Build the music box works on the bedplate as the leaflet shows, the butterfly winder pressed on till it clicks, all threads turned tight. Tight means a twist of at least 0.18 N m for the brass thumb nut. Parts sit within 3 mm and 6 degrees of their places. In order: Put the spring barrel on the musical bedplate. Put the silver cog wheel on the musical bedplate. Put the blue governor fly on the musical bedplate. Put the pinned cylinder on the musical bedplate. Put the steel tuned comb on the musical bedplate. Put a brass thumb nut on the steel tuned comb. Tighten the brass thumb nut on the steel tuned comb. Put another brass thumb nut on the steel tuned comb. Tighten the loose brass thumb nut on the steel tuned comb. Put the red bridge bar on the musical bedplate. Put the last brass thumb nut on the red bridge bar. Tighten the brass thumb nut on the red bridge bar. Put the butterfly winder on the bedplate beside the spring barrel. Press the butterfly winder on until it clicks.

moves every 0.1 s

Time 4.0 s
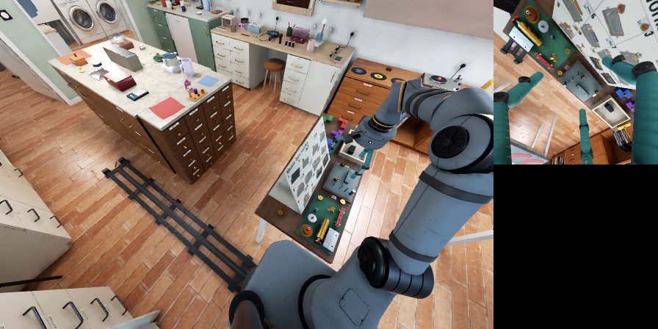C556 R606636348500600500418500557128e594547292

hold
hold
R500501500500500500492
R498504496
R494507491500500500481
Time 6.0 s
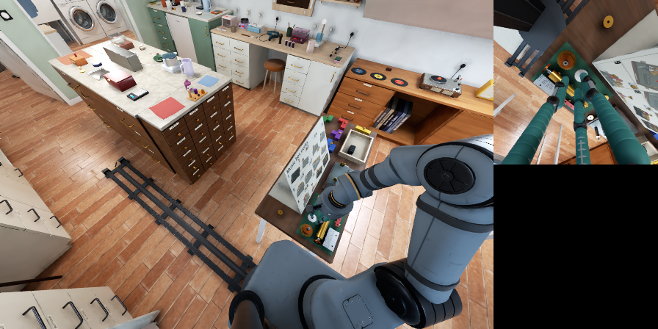C556 R578677303500600501418500557026e583547282

R486525479
R490520485
R493515489
R496509494e502514474
R498504498e507511468
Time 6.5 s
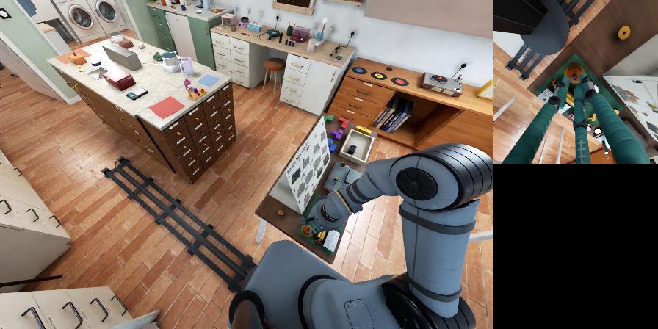C556 R574686296500600501418500557026e579554282

R499500497e503506483
Re500501500
hold
hold
hold
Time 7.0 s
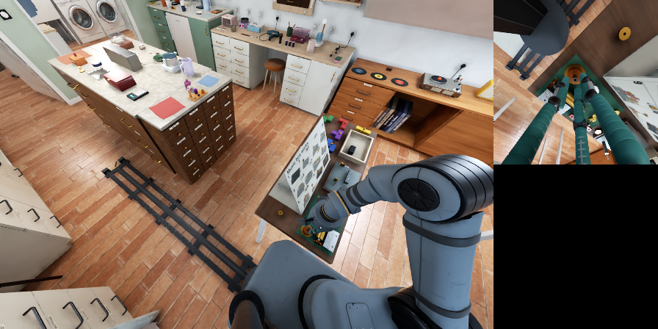C556 R573687296500600501418499557026e579556279

hold
R500507500
R501515500
R501517500
R500514499
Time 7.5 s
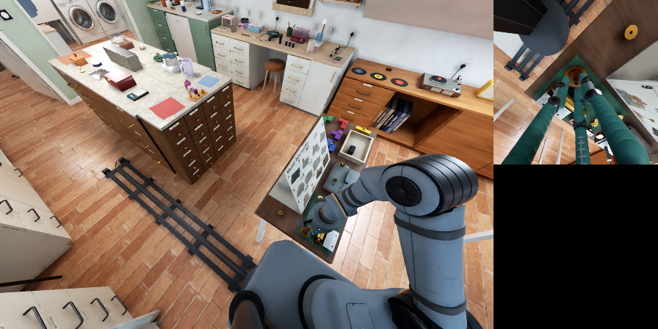C556 R574693296500600500418500557026e578560283

R500509500
R500504501
hold
hold
R500500500500500500482
hold
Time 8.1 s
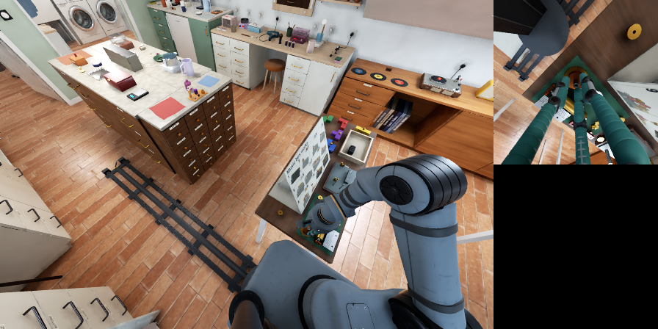C556 R574694296500600501418499557025e578563284

R500500500
hold
hold
hold
hold
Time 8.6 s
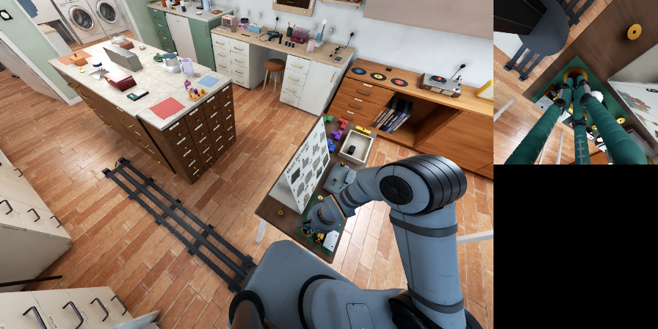C556 R574694296500600501418499557011e578563284

R500500500500500500495
hold
hold
hold
R500500500500500500504
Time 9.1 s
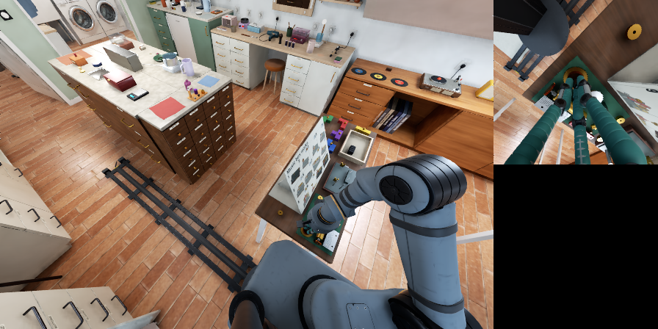C556 R574694296500600501418499557011e578563284

hold
hold
R500494500e503497487
R501487500e505492484
R502477501
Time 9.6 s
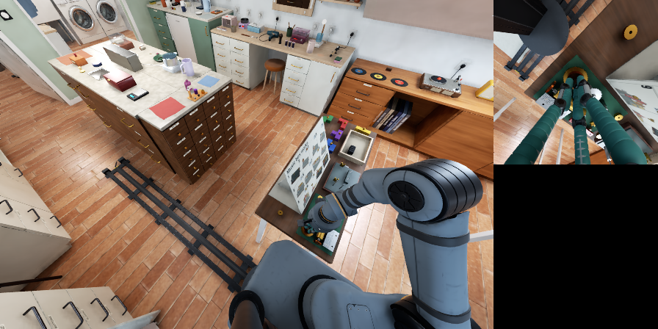C556 R574691296500600501418499557011e579561281

R504470504
R509466512
R515468519
R521474527
R526482533
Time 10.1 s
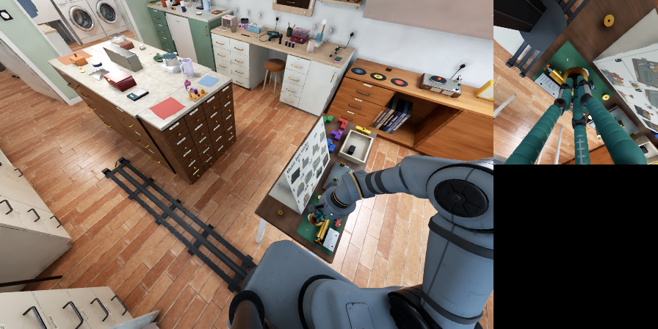C556 R581674306499600500418499557011e586551275

R531489539
R533494541
R533497541
R534498542
R534499542
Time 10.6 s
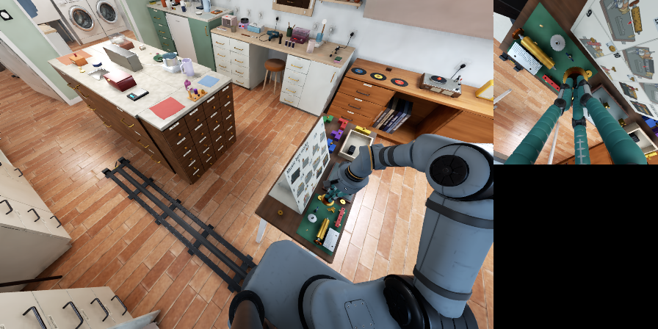C556 R599672327499600500418499557011e596555285

R534499542
R533499542
R532499540
R528502536
R524504531
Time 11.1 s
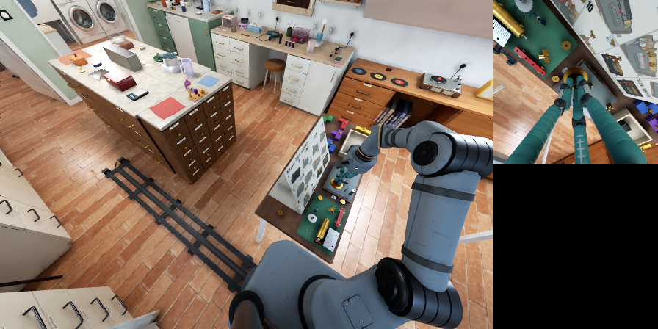C556 R615672348499600500418499557011e605564300

R517505522
R511505514
R506503508
R504501504
R501501501
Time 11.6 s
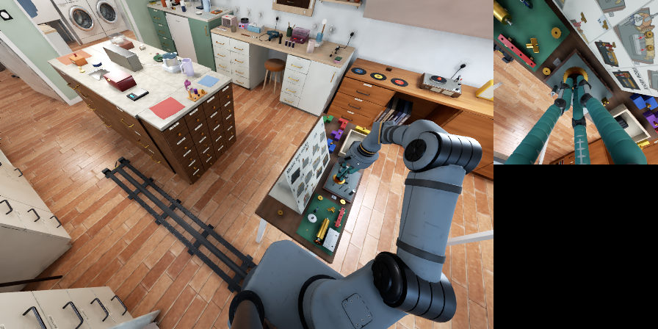C556 R620674354500600500418499557011e607569305

hold
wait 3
R499500500
R499502499
R499504499
R499504499
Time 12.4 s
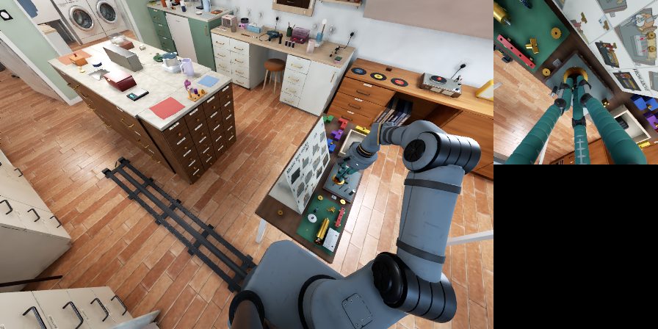C556 R620675354500600500418499557011e607569306

R500504500
R500504500
R500503500e501505499
hold
hold
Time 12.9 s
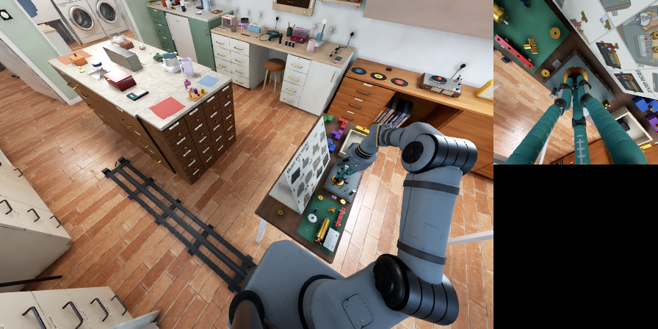C556 R620677354500600500418499557011e607571305

hold
R500508500
R500517500
R500522500
R499522500
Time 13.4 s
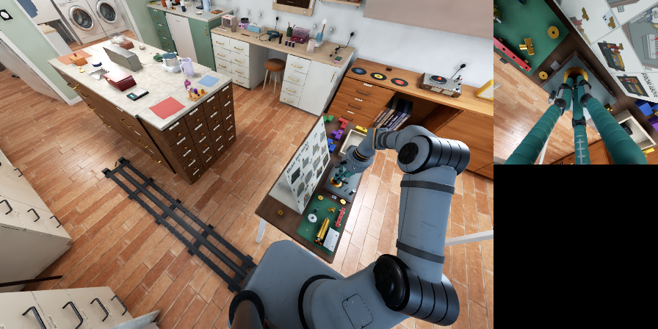C556 R620683354500600500418499557011e608574307

R499519500
R500515500
R500509500
R500504500
hold
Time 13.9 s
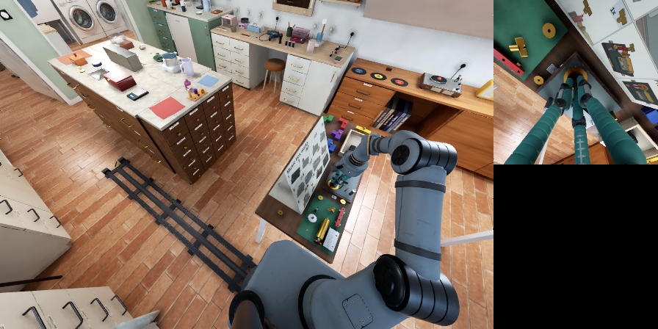C556 R620690354500600500418499557011e608578309

hold
R500500500500500500510
hold
hold
hold
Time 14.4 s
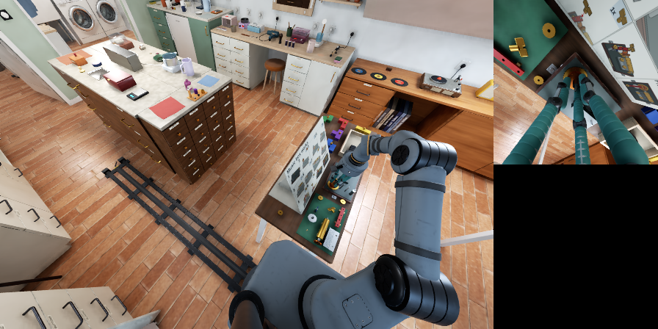C556 R620690354500600501418499557021e609579310

hold
R500495500
R499487500
R499477499
R498469498
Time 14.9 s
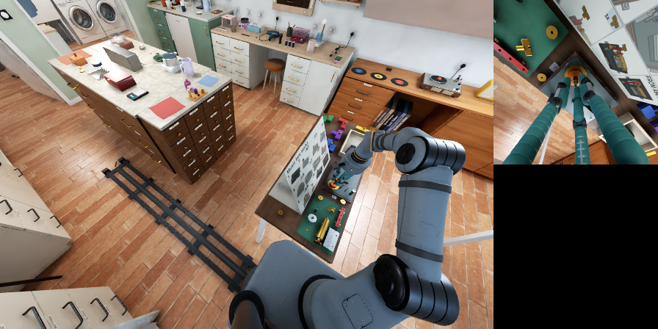C556 R619683354500600501418499557021e608575308

R494468492
R487472485
R480481476
R474492470499500500503
R470502465
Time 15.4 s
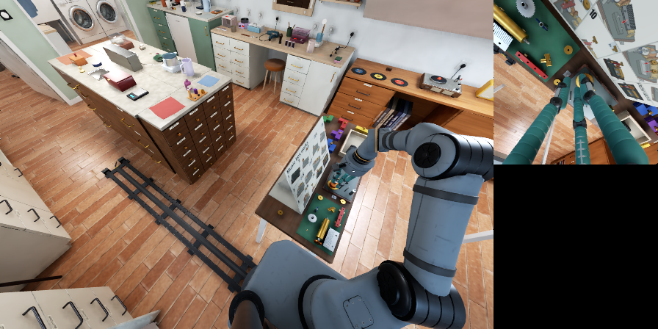C556 R610673343500600501418500557023e603562298

R467509462
R466513460e484492479
R466514460500500501500e484494480
R467514461e484495484
R468514462e483496487
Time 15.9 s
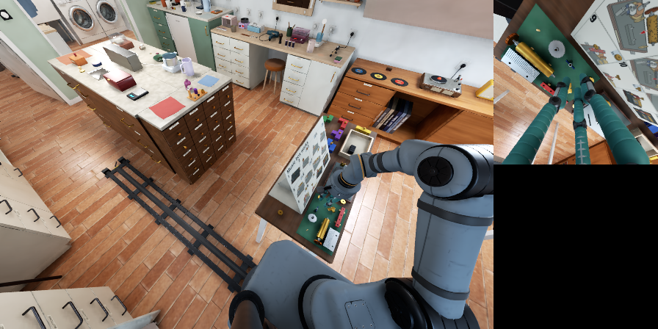C556 R592679321500600502418499557024e594557287

R471515467
R475515472
R482513479
R489510486
R494507493
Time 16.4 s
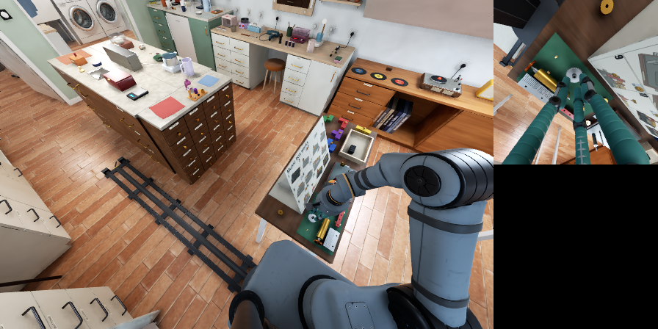C556 R582686310500600501418499557024e586558285

R497504497
hold
hold
hold
R500507499
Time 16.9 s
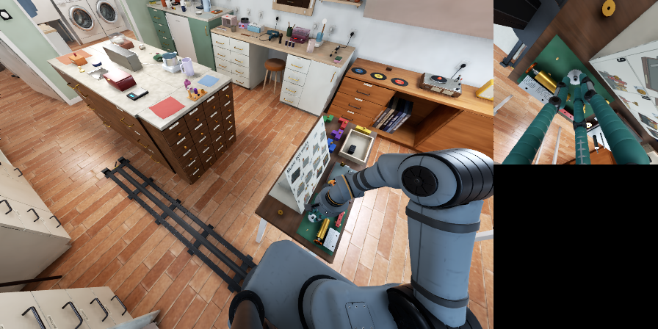C556 R581687309500600501418499557024e586558285

R499513499499500500500
R499514499
R500511500
R500507500
R500504500
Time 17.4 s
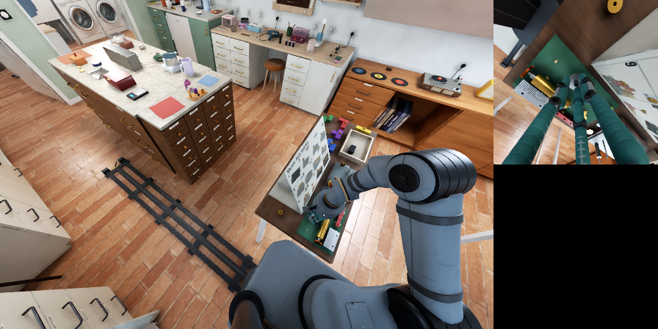C556 R581692309500600500418500557024e585563289

hold
hold
hold
R500501500500500500490
R500501500500500500490
R500501500500500500490
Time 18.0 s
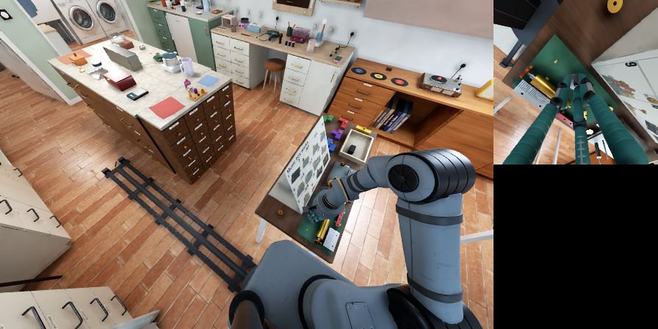C556 R581693309500600500418500557017e585563289

R500501500500500500487
hold
hold
hold
R500500500500500500496
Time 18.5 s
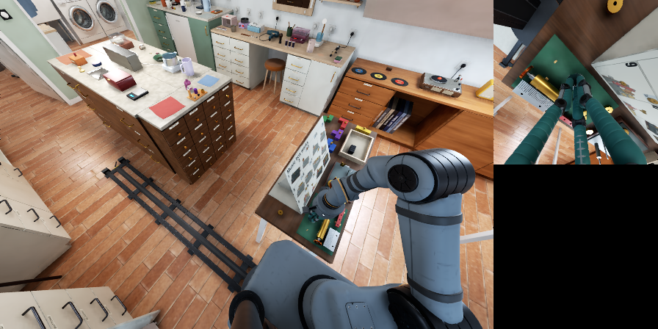C556 R581693309500600500418500557010e585563289

R500500500500500500504
hold
hold
hold
hold
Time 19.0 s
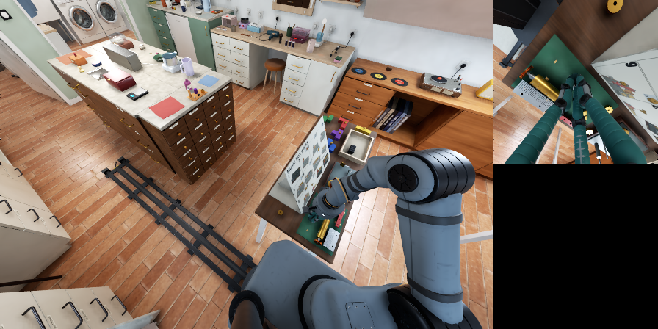C556 R581693309500600500418500557010e585563289

R500494500
R500488500
R502479501
R505472504
R511470510
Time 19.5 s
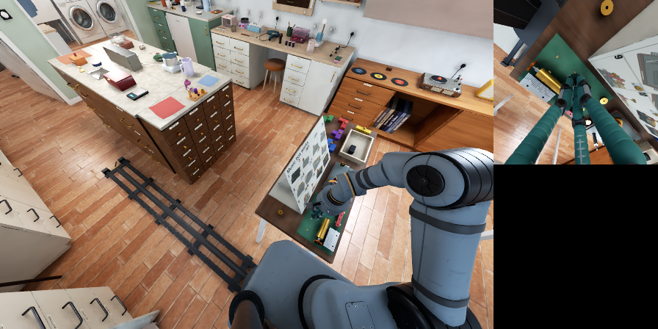C556 R583683310500600501418499557010e586557284

R518474516
R527480523
R532486528
R536491531
R538494533
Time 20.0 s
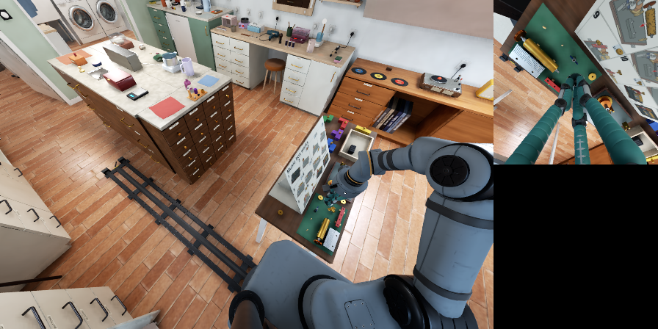C556 R598674324499600500418499557010e596554285

R539496534
R540496534
R539497534
R537497533e518516516
R533500529e516517515
